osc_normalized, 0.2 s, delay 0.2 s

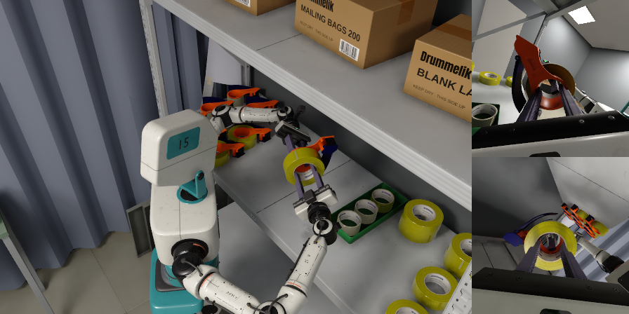R 451 23 282, 0 100 -1, -82 -1 -57, 51. L 450 88 280, 0 -100 0, -82 0 58, 44. Base. Camera 140 -1025 1301, 6 75 -66, 99 -10 -3

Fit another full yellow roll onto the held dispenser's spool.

[-0.002, 0.032, -0.005, 0.000, 0.000, 0.000, -0.06, -0.005, 0.000, 0.000, 0.000, 0.000, 0.000, 0.09, 0.000, 0.000, 0.000]
